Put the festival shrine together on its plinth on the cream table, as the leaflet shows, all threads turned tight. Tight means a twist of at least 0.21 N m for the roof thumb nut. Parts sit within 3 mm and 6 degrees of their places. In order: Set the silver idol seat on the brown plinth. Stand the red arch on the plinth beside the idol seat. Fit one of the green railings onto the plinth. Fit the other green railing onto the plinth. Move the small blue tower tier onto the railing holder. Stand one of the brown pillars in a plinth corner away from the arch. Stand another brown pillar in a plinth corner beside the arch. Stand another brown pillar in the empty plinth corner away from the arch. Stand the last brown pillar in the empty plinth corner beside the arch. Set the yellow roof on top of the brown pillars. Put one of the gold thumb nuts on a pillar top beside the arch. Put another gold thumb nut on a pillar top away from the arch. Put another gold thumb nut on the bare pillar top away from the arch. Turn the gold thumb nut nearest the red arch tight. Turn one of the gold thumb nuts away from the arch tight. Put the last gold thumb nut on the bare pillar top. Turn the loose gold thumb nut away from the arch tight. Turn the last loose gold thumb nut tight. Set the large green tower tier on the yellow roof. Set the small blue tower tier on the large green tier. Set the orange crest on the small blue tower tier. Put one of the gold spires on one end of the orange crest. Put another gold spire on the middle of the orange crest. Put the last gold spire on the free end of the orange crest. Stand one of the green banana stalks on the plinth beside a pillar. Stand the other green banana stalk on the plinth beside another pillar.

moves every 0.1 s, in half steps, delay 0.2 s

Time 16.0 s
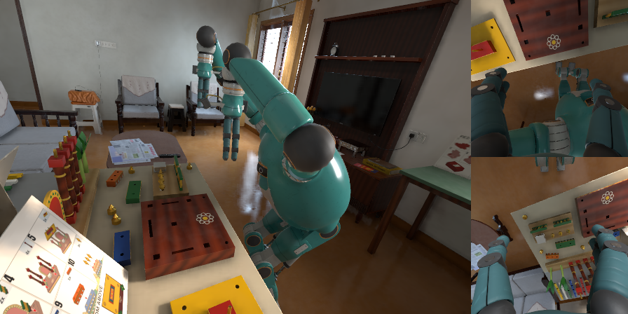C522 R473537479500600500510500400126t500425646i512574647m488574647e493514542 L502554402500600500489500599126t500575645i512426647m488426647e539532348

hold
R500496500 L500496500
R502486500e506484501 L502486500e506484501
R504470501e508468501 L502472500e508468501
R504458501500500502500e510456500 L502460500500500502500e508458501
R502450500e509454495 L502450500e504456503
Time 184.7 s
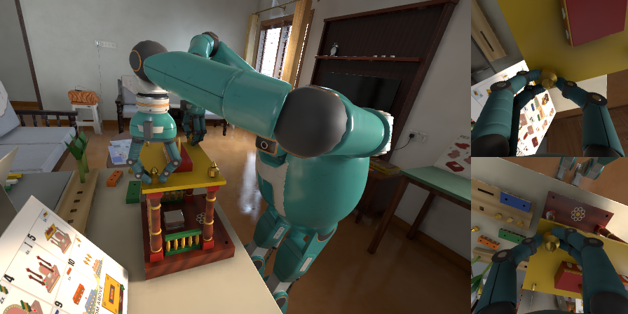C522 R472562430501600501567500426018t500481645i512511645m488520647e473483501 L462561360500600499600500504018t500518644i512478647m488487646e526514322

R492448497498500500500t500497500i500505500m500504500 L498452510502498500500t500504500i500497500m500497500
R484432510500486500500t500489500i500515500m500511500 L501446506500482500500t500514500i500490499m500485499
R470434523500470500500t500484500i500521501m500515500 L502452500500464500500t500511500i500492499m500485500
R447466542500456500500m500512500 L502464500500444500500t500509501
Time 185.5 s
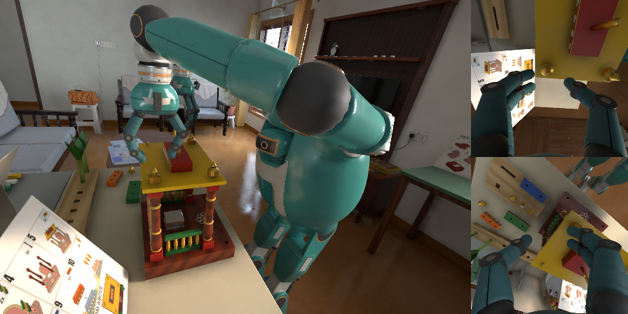C522 R453552443501600500593499463057t500463645i512536646m488537647e474487514 L464546362500600499580501560046t500532646i512469646m488469647e526506325

R421546560502444500500 L517486505500422500500
R421550560500442502500 L519484509500422500500e512476498
R421556560500442502500 L519490509500422498500
R426558559500442500500 L521490509500422500500
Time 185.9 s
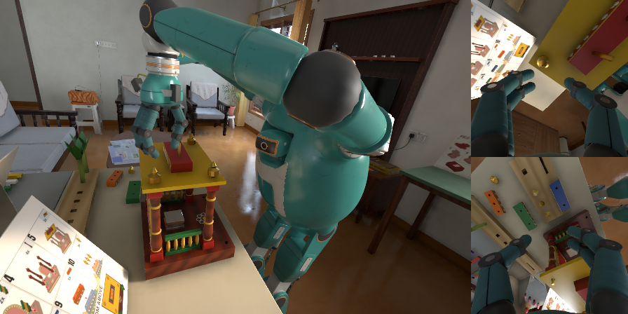C522 R438561454501600500600499498057t500462645i512536646m488537647e473495520 L467543363500600500542500591046t500532646i512469646m488469647e528503323

R428560555500444500500 L521494507500424500500
R428562553500444502500 L521492507500424500500
R430566553500442502500 L521492507500424500500
R430570553500442502500 L521492507500422500500
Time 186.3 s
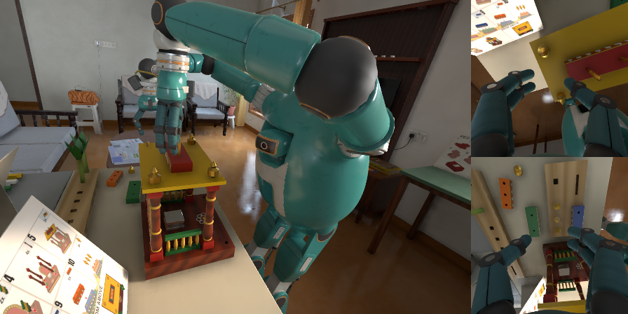C522 R422574467501600500592499539057t500462645i512536646m488537647e471504522 L472541365500600500486500599046t500532646i512469646m488469647e531499322

R433572552500444502500e482538485 L521494507500422498500e515480496
R433572550500442500500 L521494507500422500500e517478497
R433572550500442502500 L523496510500424500500e517480497
R435576548500444502500 L523498510500422500500
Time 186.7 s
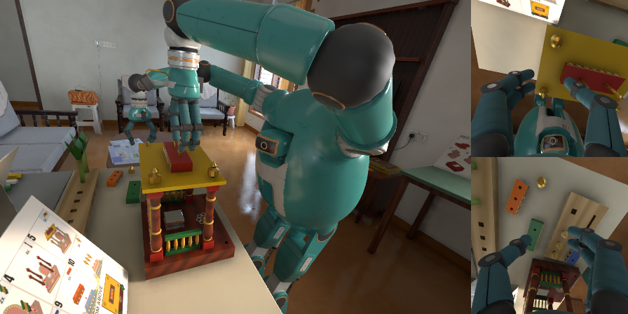C522 R407589478501600500567499574057t500462645i512536646m488537647e467513519 L476540367500600499434500575046t500532646i512469646m488469647e534495322

R438576545500444502500 L521496509500422500500
R449586538500444502500 L521498507500422498500
R461588528500448502500 L523498508502424498500
R477572515500464502500 L523496510500424500500
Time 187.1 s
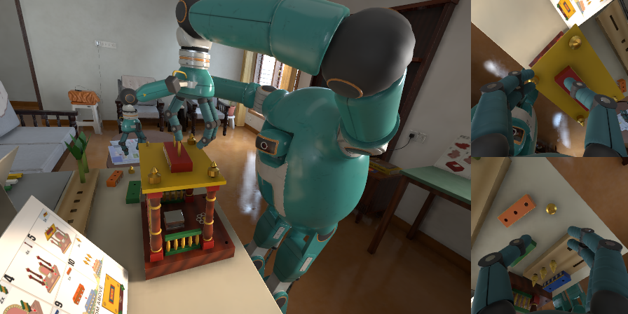C522 R394607488501600500532500595057t500462645i512536646m488537647e462527511 L481539369500600499404500527046t500532646i512469646m488469647e537492321

R491550505500482502500 L523498510500422500500
R498526502 L523500508500422500500e518478501
R500510500502498500500 L523502508500422500500e520478499
L523504508500424500500e518480501
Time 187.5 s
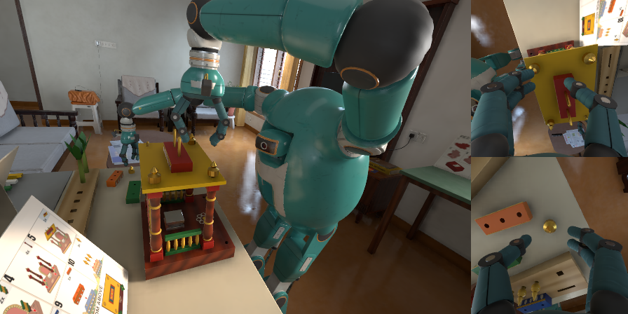C522 R392618491500600500515500599057t500462645i512536646m488537647e461537506 L487539371500600499407499464046t500532646i512469646m488469647e541488321

R500502498500500500500 L521506507500422500500
L521506509500422500500
L521512509500424498500
L517514507500424500500
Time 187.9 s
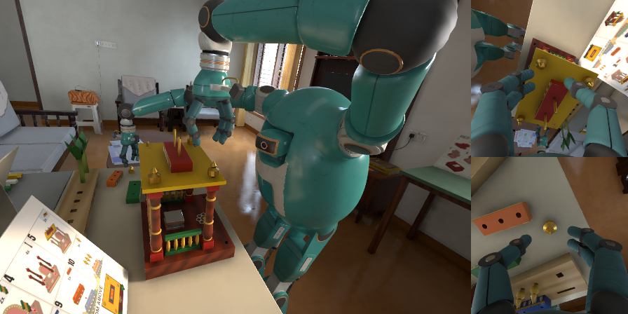C522 R392619490501600500515500599057t500462645i512536646m488537647e461537505 L491540373500600499441499419046t500532646i512469646m488469647e544484321

L513516504500424500500
L510518504500428500500
L506520501500436500500e508488503
L502524500500456500500
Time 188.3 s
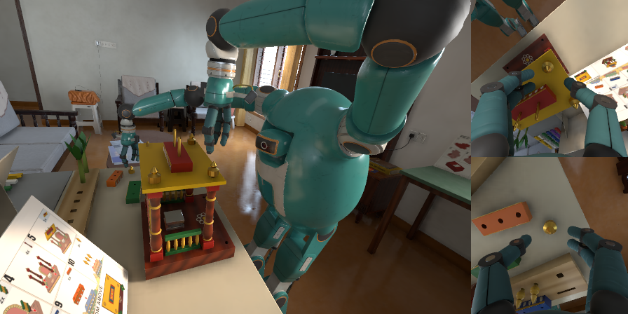C522 R392618490500600500515500599057t500462645i512536646m488537647e461537505 L494543374500600499486499401046t500532646i512469646m488469647e546483321

L500524500502476500500
L500518500
L500508500500498500500
hold
